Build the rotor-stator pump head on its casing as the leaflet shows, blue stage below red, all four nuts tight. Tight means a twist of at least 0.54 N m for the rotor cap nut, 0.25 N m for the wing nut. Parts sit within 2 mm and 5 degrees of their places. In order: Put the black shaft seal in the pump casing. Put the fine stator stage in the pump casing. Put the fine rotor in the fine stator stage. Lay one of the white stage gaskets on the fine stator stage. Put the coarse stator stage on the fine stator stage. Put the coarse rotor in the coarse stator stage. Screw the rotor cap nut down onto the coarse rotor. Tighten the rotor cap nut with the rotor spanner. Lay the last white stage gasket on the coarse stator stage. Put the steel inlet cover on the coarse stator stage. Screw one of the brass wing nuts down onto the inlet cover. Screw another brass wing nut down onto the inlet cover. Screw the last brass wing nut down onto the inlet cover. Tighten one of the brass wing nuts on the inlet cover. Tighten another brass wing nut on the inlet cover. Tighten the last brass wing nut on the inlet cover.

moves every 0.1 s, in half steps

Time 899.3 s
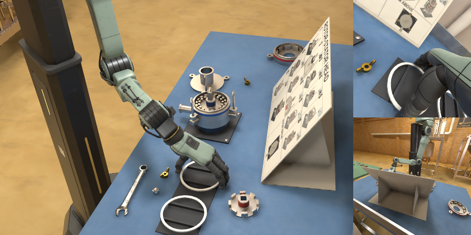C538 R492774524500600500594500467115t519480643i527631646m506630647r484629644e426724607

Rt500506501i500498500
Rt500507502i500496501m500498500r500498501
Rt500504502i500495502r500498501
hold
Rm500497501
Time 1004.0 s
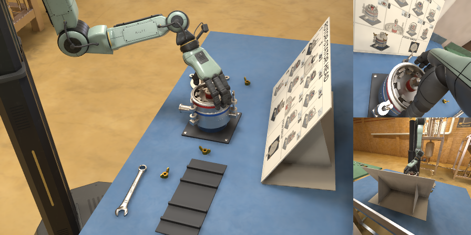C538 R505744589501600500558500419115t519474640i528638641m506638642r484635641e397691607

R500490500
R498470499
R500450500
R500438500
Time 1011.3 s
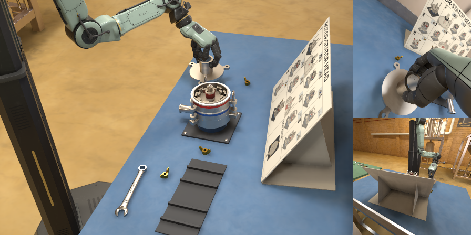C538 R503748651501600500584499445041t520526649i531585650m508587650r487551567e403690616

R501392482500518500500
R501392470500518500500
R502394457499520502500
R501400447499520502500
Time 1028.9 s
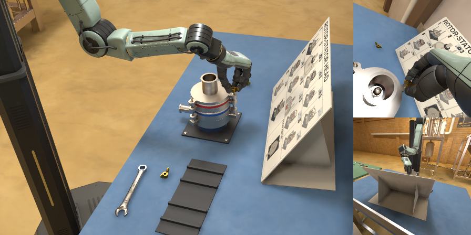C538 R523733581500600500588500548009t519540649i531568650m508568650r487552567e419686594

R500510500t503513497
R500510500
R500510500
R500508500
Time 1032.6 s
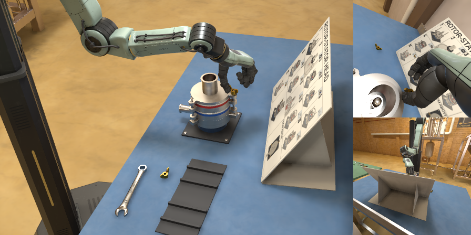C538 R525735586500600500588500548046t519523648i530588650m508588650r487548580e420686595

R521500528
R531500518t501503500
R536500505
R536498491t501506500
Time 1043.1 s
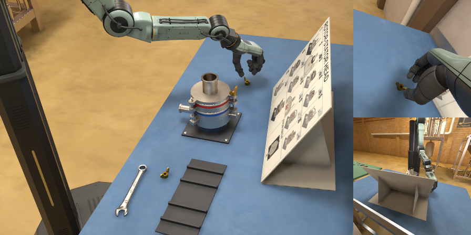C538 R541763645500600500592500539027t520533648i530579650m508579650r487548579e434680614

R501550514
R500548507500498500500
R499538502
R498526499
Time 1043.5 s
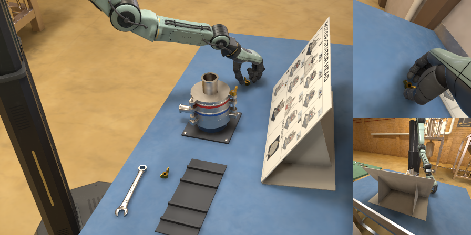C538 R541773647500600500592500540027t520533648i530579650m508579650r487548579e439677616

R498512499
hold
hold
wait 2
Rt500504500i500498500m500496500
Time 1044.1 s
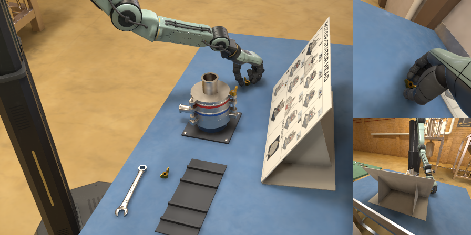C538 R541773647500600500592500540027t520533648i530579650m508579650r487548579e440677616

Rt500505500i500496500m500495500
Rm500495500
Rt500504500i500496500m500495500
Rt500504500i500496500m500495500
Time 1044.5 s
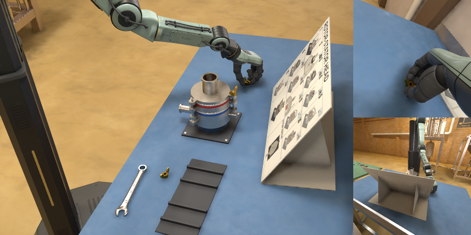C538 R541773647500600500592500540016t520538649i530574650m508573650r487548579e440677616

Ri500496500m500495500
Rt499501500i500496500m500494500
Rt499499500i500496500m500500499
R500502500i500496500
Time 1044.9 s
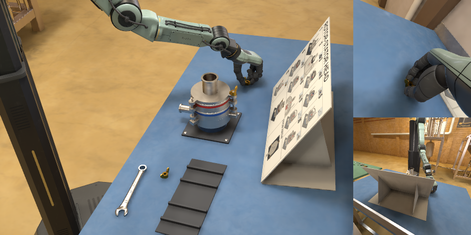C538 R541773647500600500592500540013t520538649i530570650m508570650r487548579e440677616

Ri500496500m500501499
Rt500505499i500500499m500497500
Rt501510498i499498499m500494499r500501498
Rt501514496i499496498m500493498r500500496
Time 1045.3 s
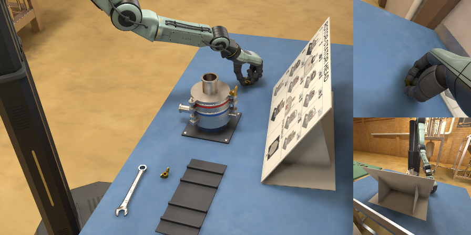C538 R541773647500600500592500540011t520539649i530569650m508570650r487549578e440677616

Ri499495498
Rt501513496i499494498m499493497r500500497
Rr500500497
Rr500500497
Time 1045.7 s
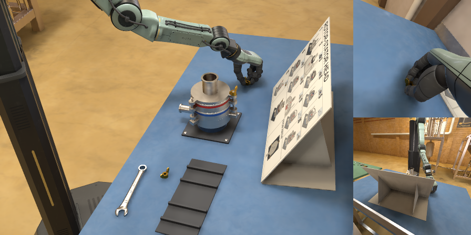C538 R541773647500600500592500540009t520541648i530569649m508569650r487549574e440677616

Rr500500497
Rr500501497
R500494500
R500482500t500512497m500492497r500501497
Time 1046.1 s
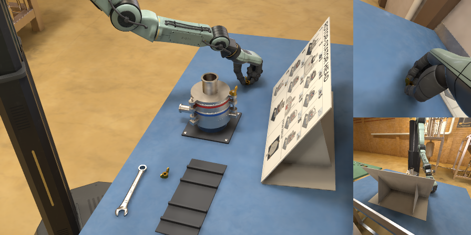C538 R541773647500600500592500540009t520541648i530569650m508569650r487549571e440677616

R500464500500502500500
R494446494500506500500
R486434487500508500500r500502498
R477434480500508500500
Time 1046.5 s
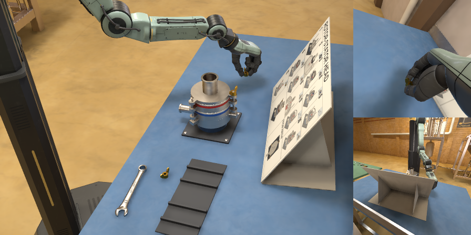C538 R539760645500600500593500536009t520540649i530569649m508569650r487551568e432681615

R473434475499508502500
R466434466499510502500
R459432460500512500500
R451432453499512502500
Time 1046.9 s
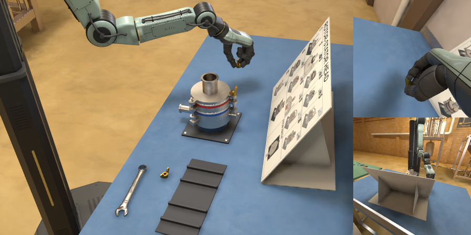C538 R531745637501600500596499528009t520540649i530569649m508569650r487552567e419687611

R448432451499512502500
R445438447499512502500
R442442445501512503500
R441446442501512503500
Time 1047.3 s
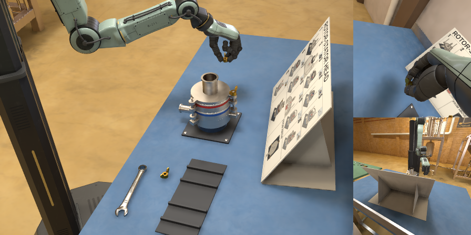C538 R518731625501600500598499519009t520540649i530569649m508569650r487552567e406690608

R438452440499512502500
R434462438499512502500
R434476438499512502500
R448502451498510503500
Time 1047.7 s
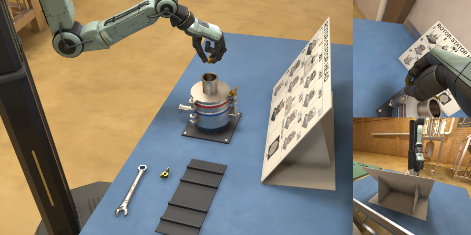C538 R504724612501600500600499510009t520540649i530569649m508569650r487552567e393691607

R466528466498508503500
R485538482
R497534494499502502500
R498520499
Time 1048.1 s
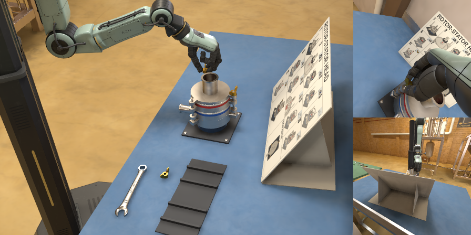C538 R501731609499600500600501507009t520540649i530569649m508569650r487552567e387691607

hold
Rt499512496m500492496
hold
hold
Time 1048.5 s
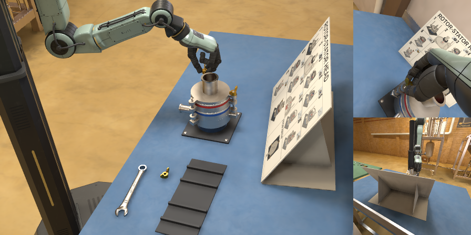C538 R501731609499600500600501507009t520540649i530569649m509569650r487552567e387691607

R503502499
R503504499
R501504498
R501504498
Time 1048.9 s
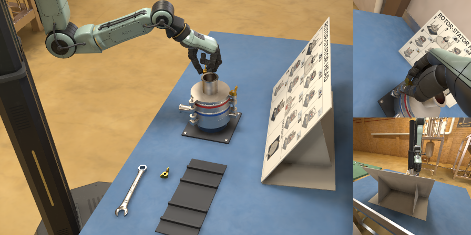C538 R501732608499600500600501507009t520540649i530568649m509568650r487552567e387691607

R501506498
R500508500
R500510500
R500510500
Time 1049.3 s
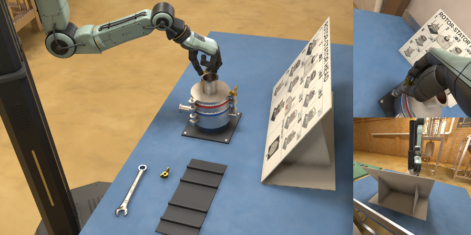C538 R501734608499600500600501507009t520540648i530568649m509568650r487552567e387691607

R500512500
R500500500
hold
Rt498512497i500496499
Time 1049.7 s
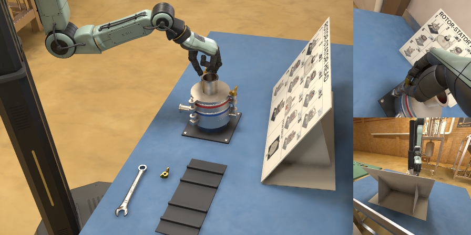C538 R501734608499600500600501507009t520540649i530568649m509568649r487552567e387691607

hold
hold
hold
Rt499509497i499498499m499495497
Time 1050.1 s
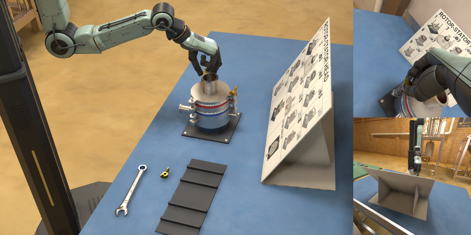C538 R501734608499600500600501507009t520540649i531568650m509568650r487552567e387691607

R502504501501500498500
R503510499t499511497m499494497
R503512499t499512497i499497499
R503510499t499514496
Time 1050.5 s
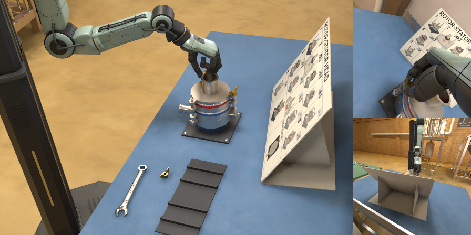C538 R501736608500600500600500507009t520539649i530568649m508567649r487552567e387691607

hold
R503500499t499514496
hold
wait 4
R500500500
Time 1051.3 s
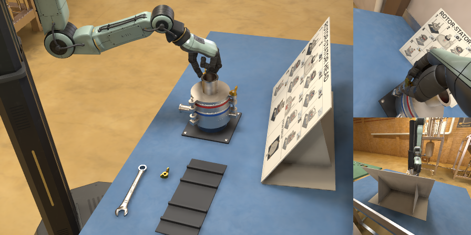C538 R501735608500600500600500507009t519539649i530568649m508567649r487552567e386691607

hold
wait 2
R504500500t500508498i500498499m500497499
Rt500501500i500499500m500499500
R506500501t500499500i500501500m500501500
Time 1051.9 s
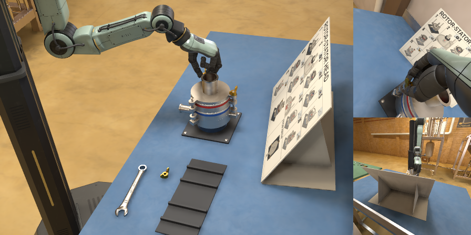C538 R501735608500600500600500507010t519538649i531568649m508567649r487552567e386691607

R507500504
R508500507t500501499i500502500m500502500
R509500508t500501499i500502500m500502500
R511500509t501500499i500505500m500505500
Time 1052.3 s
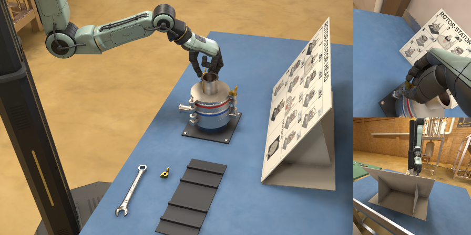C538 R502735609500600500600500507018t517532649i530570649m508569649r487552567e388691607

R512500512t502498499i500509500m500510500r500498505
R515498514t503496499i500512501m500513501r500497508
R517498515t502493499i500513501m500513501r500498509
R521500515t501492499i500511501m500511501r500499507
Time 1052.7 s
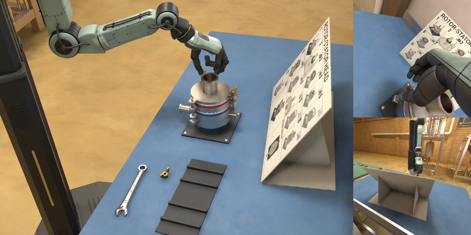C538 R505735612500600500600500507037t520526649i530582650m508582650r487549575e390691607

R527500513
R531500507t499499500i500503500r500500503
R535498495
R529500482t500506501r500500501
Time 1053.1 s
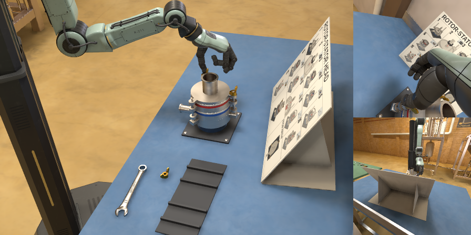C538 R512735613500600500600500507052t520517649i530589650m508589650r487549579e397691607

R522500471t500508500
R507500465t498507500
R496500463t497506499
R481500468t495504500
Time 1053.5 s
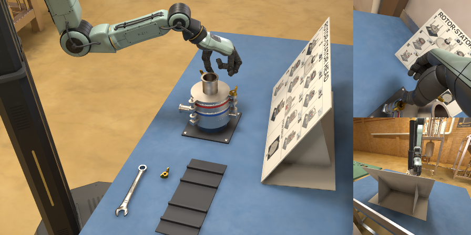C538 R514735607500600500600500506044t523526649i530589650m508589650r487549580e399691606

R469502477t494501500
R463502492t495497500
R462504506t496494500
R468502519t498492500
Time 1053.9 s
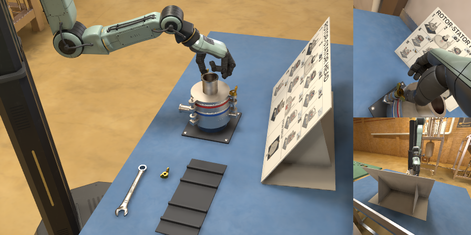C538 R508735605500600500600500506040t517530648i530589650m508589650r487549580e393691606

R476502530t500491501
R490502536500500500500t503493501
R504502537t506495501
R519502532t507498501
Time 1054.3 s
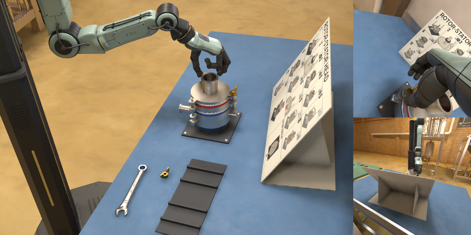C538 R505735611500600500600500506050t514520649i530589650m508589650r487549580e390691607

R529500522t508501500
R534500509t506504500
R535500495t505506500
R528500479t502507499
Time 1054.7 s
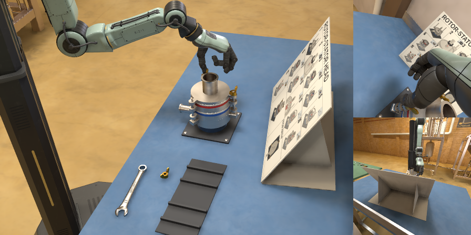C538 R512735613500600500600500507052t522517649i530589650m508589650r487549580e397691607

R520498470t500508499
R506500466t498507499
R494500466t496506499
R480500470
